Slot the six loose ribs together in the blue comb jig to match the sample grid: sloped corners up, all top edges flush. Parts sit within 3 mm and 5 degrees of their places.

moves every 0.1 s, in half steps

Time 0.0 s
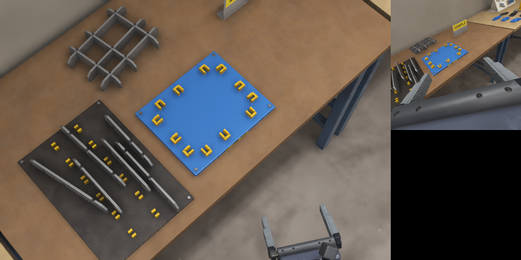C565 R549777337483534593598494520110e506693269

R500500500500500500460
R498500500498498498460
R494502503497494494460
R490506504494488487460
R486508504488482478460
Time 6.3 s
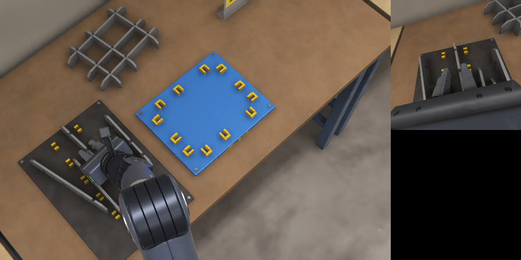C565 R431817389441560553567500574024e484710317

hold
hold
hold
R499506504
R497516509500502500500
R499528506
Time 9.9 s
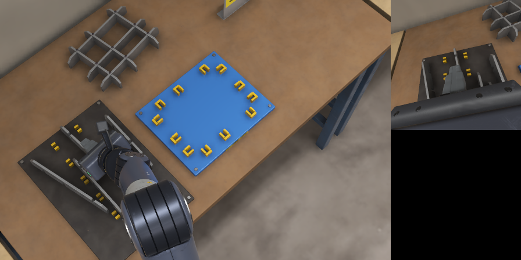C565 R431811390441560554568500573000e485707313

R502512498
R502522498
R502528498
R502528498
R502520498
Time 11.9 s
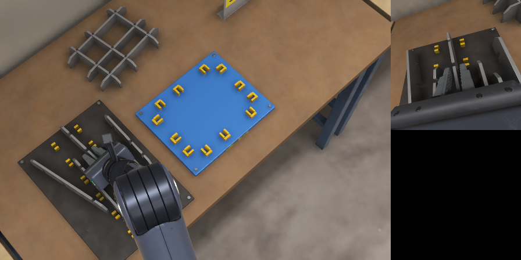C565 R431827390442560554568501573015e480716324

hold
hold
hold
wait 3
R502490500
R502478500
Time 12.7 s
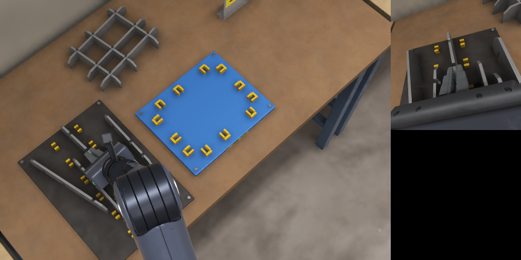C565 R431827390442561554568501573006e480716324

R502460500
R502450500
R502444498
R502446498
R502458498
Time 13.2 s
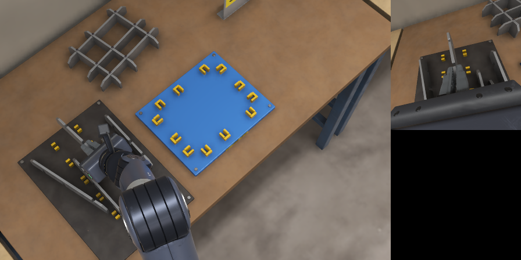C565 R431814390442561554568501573006e484709316

R502470500
R502484500
hold
R502496500
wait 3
B501496500
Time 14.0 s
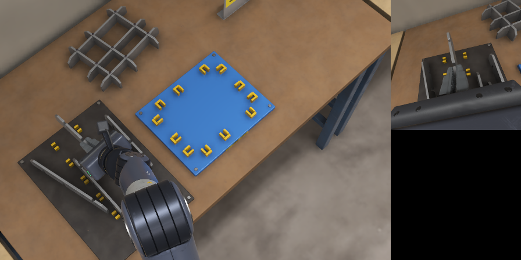C565 R431811390442561554569501573006e485707313

B502488500
B503479500
B505470500
B506463500
B507456500
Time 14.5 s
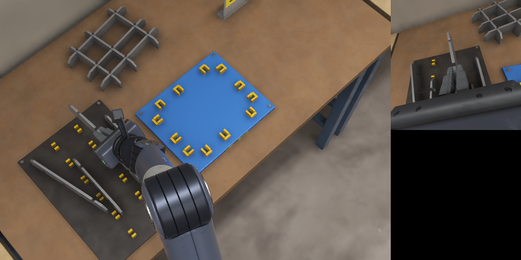C565 R440811399442561554569501573006e494707322

B508450500
B509444500
B510439500
B510436499
B511433499
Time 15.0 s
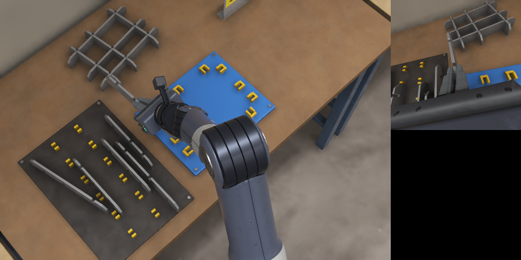C565 R463811421442561554569501573006e518707344

B511432500
B511431500
B511432500
B511433500
B510436500
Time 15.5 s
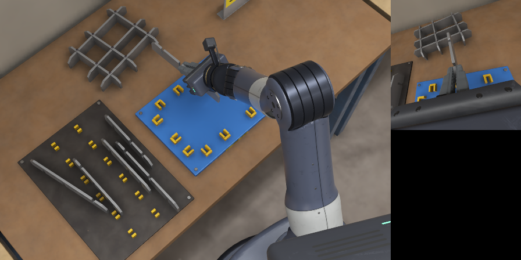C565 R491811447442561554569501573006e545707369

B510441500
B509446500
B508452500
R499496496 B507458500
B506465500
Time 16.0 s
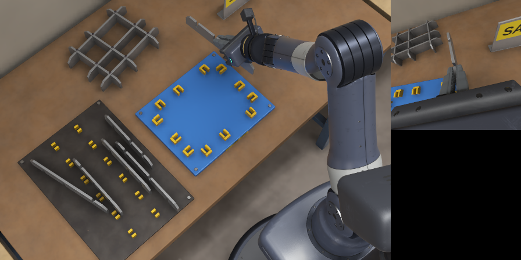C565 R512811467442561554569501573006e566707389

B504473500
B503481500
B501490500
hold
hold
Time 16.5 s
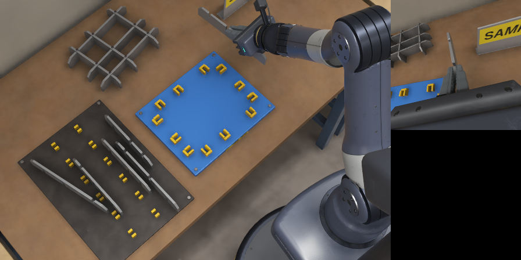C565 R519811472442561554569501573006e573707395

hold
hold
hold
R497488492500494500500
R490480487500486500500
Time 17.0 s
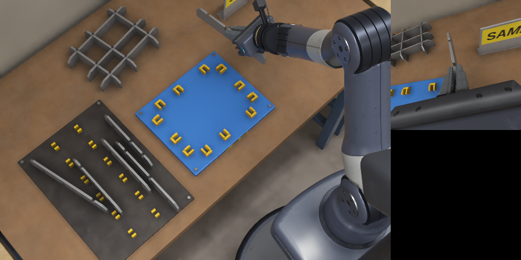C565 R518810471440561552566501575006e573707395

R480478477500474502500
R470480466500460502500
R462488453500446500500
R455494444500438500500
R452496439500432502500
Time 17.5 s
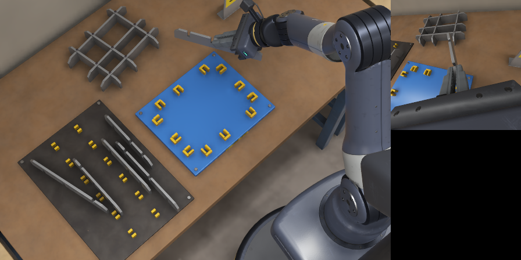C565 R508807460423561520526501597006e574707396

R454496436500430502500
R458498436500430500500
R458498436500428502500
R458498438500430502500
R463500441500434502500
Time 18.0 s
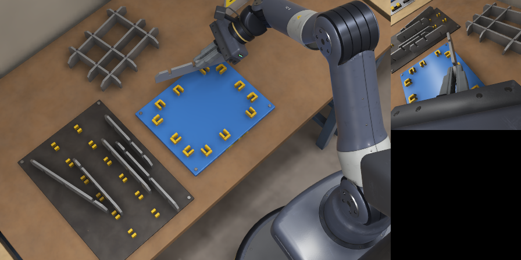C565 R496808443428561469461501592006e567715404

R468512448500442502500
R475528459500452502500
R484540472500468502500
R491542483500482502500
R499534492
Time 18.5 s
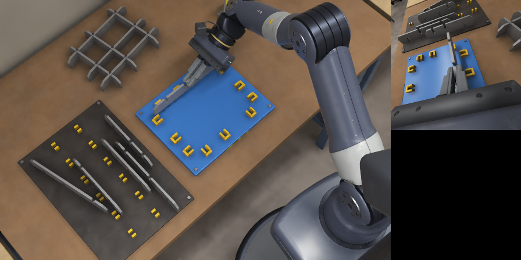C565 R491818435441561447433500574006e558725410

R500524498
R502512498
hold
R502496500
hold
hold
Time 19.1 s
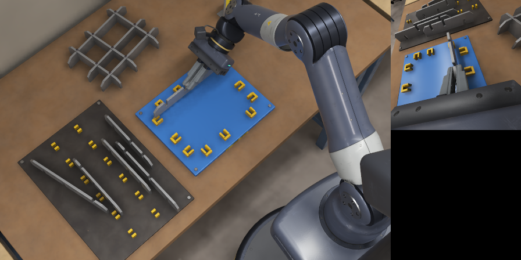C565 R491820435441561447433500574006e557727412

hold
R504500497498498500500
R507504495498496500500
R505508495
R504510497
R502512500
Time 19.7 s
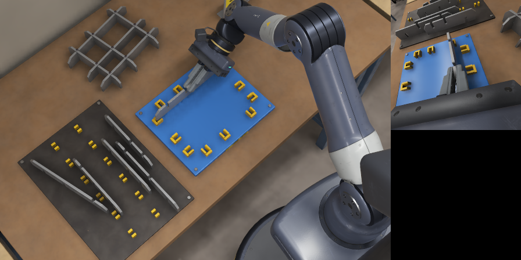C565 R491823434442561446432501573006e556728413

R502514500
R502512500
R502510498
hold
hold
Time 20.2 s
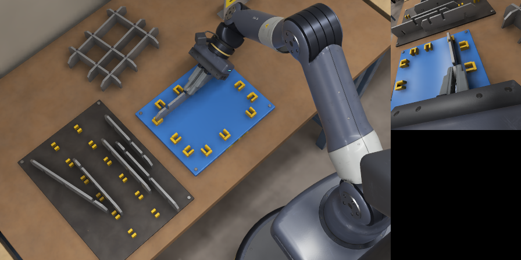C565 R491826434442561446432500573006e555730414

hold
R502500500500500500513
hold
hold
hold
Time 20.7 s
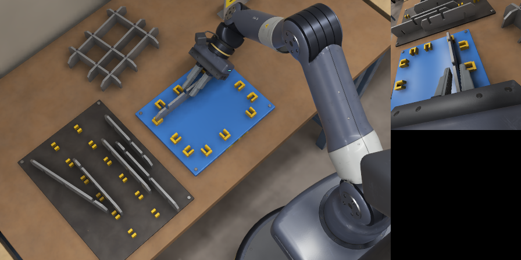C565 R491826434442561446432501573019e555731414

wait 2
R502486500
R502474500
R502462498
R499456496500502500500
R490458489502510498500
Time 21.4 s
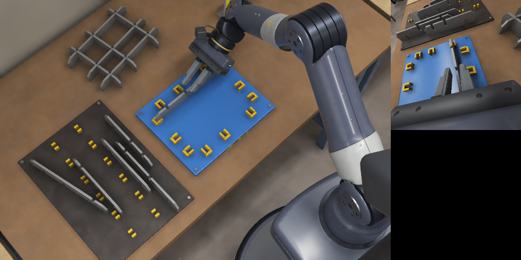C565 R491819434442561446433501574019e557726411

R481470483502520498493
R468484475503532495500
R459496468505544491500
R449500459506554489500
R445502456504562489500
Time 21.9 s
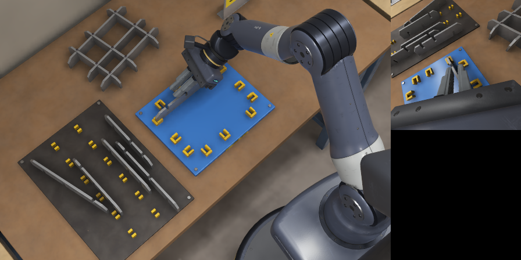C565 R481815427431566470461501592012e556715397

R444502454502566490500
R446502454502568490500
R446500454503568491500
R448500453501566494500
R448498453500566498500
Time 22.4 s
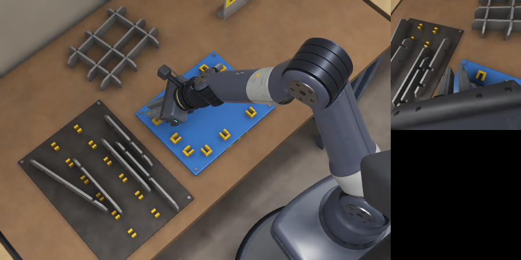C565 R466816414433572515523501597012e550708377

R451498455502564502500
R460498464505554505500
R467494473510542511500
R473496480512534512500
R477502481512530512500
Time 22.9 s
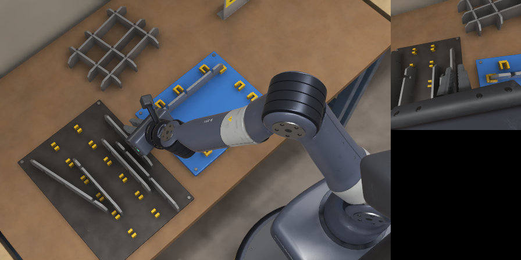C565 R455816404443566548565501576012e540711363

R483510484510524513500
R491514491507514509500
R497512496503506504500
R500506500
hold
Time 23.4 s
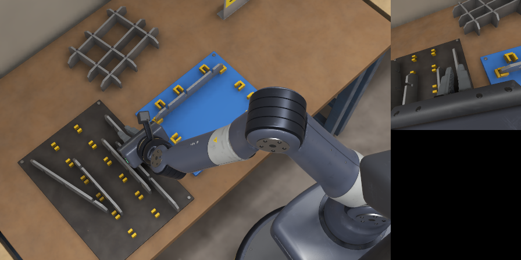C565 R452819401445560558574502567012e533715359

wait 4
R504498501
hold
hold
hold
R502502500
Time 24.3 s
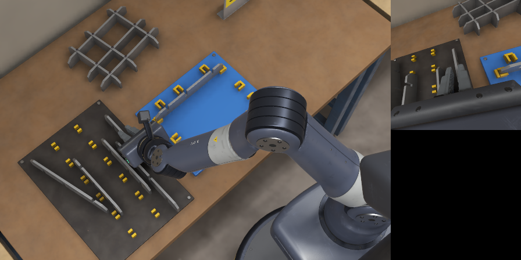C565 R452819401445560558574502568012e534715359

R502506498
R502510498
R502512500
R502516500500502500500
R502520500
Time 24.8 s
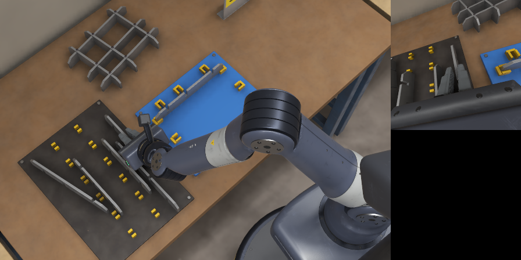C565 R452823401446560559574501567012e531717359

R502522500
R502520502
R502514502
R502508500
R502502500
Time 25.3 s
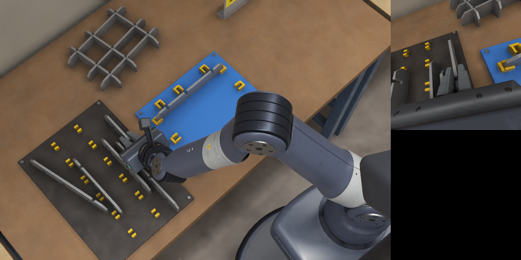C565 R452827401446560559574501567012e528720360

hold
R502498500500500500488
hold
hold
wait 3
R502488500
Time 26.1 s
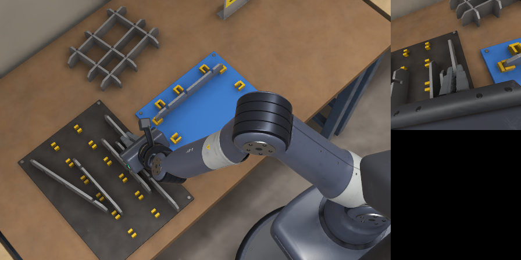C565 R452827401446560559574501567006e528720360

R502474500
R502456502
R504444501
R508442501
R517446503
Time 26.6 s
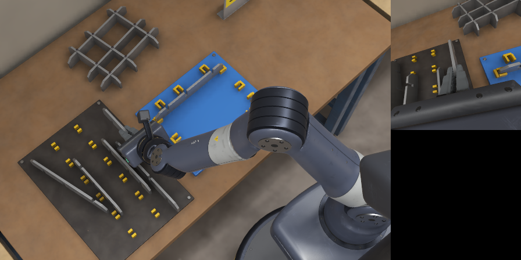C565 R452816401446561559574501567006e535714359

R543460514
R570474521
R589488527
R595494528500498500500
R597498527
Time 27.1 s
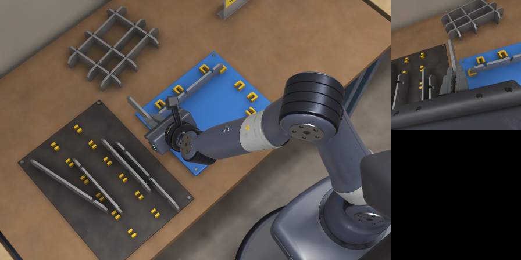C565 R471811407445560558573501568006e549705361

R591500526
R570504521
R547508513
R523512507
R509512503
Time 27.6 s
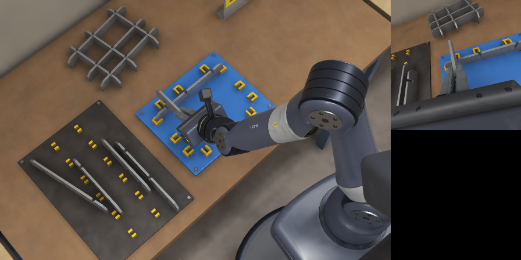C565 R486813412445560558573501568006e555702364

hold
R502500500
hold
hold
R502500500
R502506498
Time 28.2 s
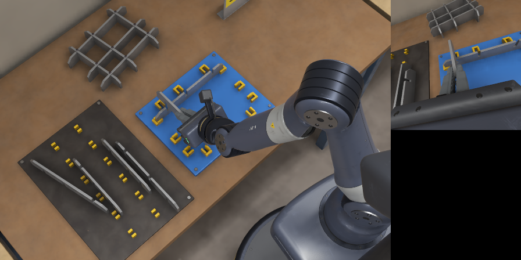C565 R486814412445560558573501568006e554703365

R502512498
R502516500500500502500
R502520500
R504522499
R504520499
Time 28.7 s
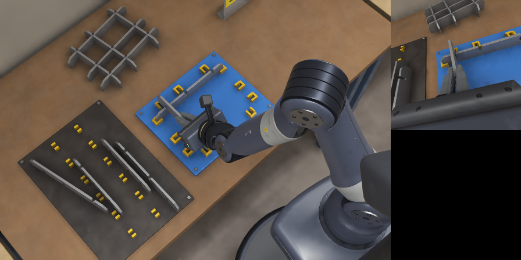C565 R487820412445560558573502568006e549706367

R502520500
R502520500
R502518500
R502514500
R502510500
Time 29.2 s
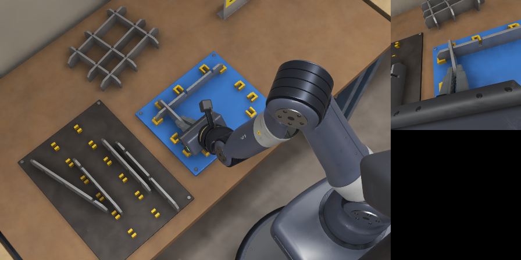C565 R486826412445560558573502568006e543709369

R504504499
hold
hold
hold
R502500500500500500513
hold
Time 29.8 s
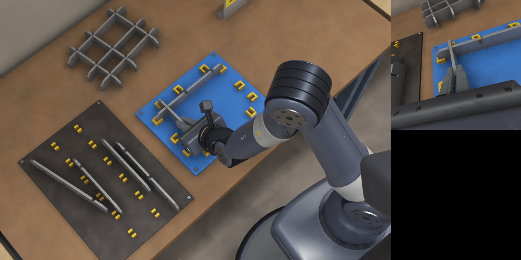C565 R487826412445560558573502568010e543710369

hold
hold
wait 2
R502488500
R502474500
R502462498
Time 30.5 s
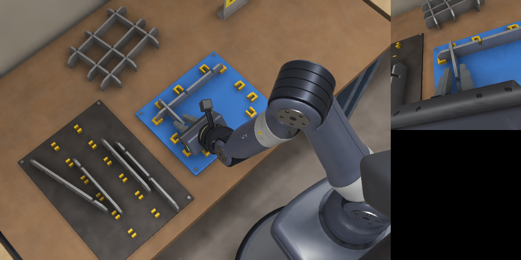C565 R486823412445560558573502568019e545708368

R499456494
R493460479
R484470460500500500493
R475484441
R468494426
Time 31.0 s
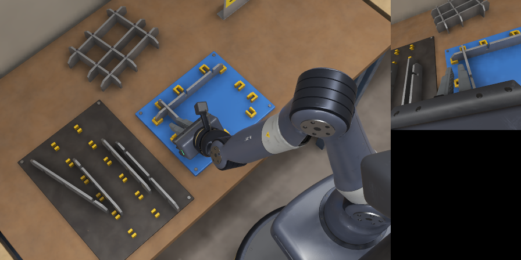C565 R483815403445560558573502568012e551703360

R465498418
R465500416
R465500416498500498500
R465500420
R471506432
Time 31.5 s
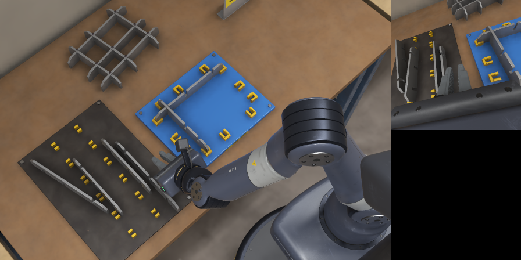C565 R473815380446561558574501568012e546705348

R480516448
R487518472
R494516489
R500508498
R502502500
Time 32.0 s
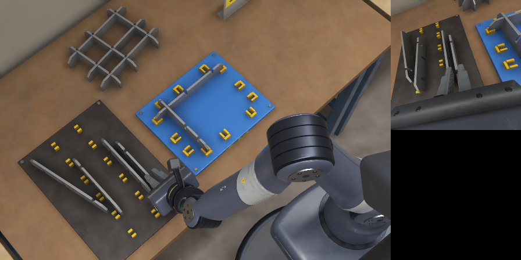C565 R470819372446561558574502568012e542708344

hold
hold
R502502502
R500506502
R500510500
R502514500
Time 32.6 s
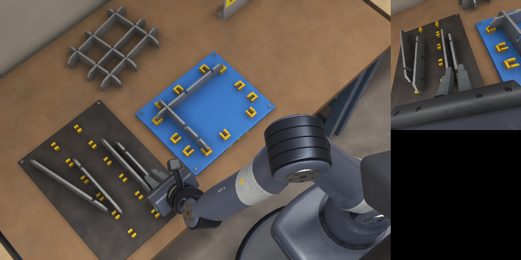C565 R470821372446561557574502568012e540709343

R502518500
R502522502
R502524502
R502522502
R502514500
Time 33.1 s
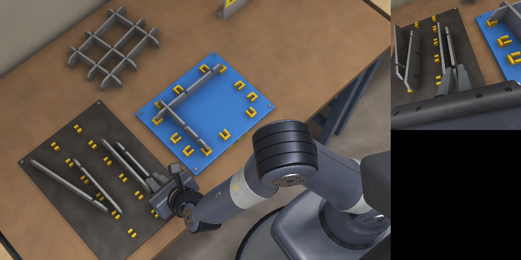C565 R470827372446561558574502568012e536713343

R502508500
hold
hold
R500498500500500500488
hold
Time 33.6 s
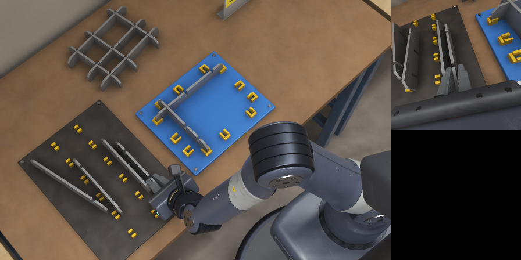C565 R470828372446561558574502568010e535714343

R502498502
hold
hold
hold
R502488500
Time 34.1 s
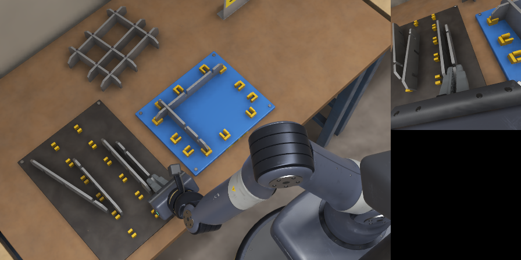C565 R470828372446561557574502568006e535714343

R502476500
R502458502
R502444502
R502440502502502502500
R505446505502506502500
